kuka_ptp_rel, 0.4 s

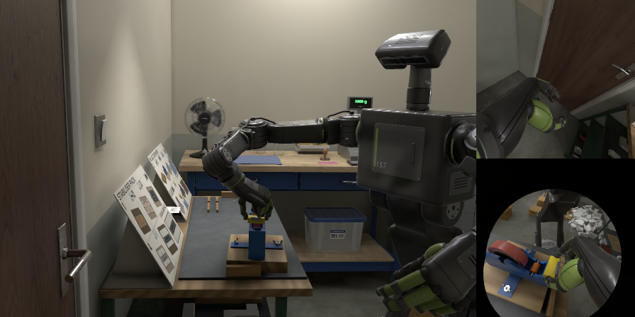R joints 87 38 -96 77 123 -109 -92, 405 -232 177, -23 -30 -92, -80 60 0, 28, tips 15 17 124, 15 75 125, 6 45 63, -10 43 56, -22 42 51. L joints 50 62 -33 76 96 -61 40, 586 371 257, 11 -79 -61, -93 -30 22, 40, tips 15 -20 124, 24 -74 125, 6 -74 125, -10 -40 66, -21 -39 60. Torso joints 475. Base. Camera 1135 760 556, -55 -82 -17, -83 55 2

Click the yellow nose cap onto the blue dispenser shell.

R: PTP_REL {A1 -0.74, A2 -0.13, A3 -0.57, A4 0.64, A5 -1.07, A6 0.97, A7 -1.10}
R: GRIP(12.5)
L: PTP_REL {A1 0.07, A2 0.09, A3 -1.22, A4 -0.52, A5 0.66, A6 0.70, A7 -0.47}
L: GRIP(39.9)
SET_torso({t1 6.8})
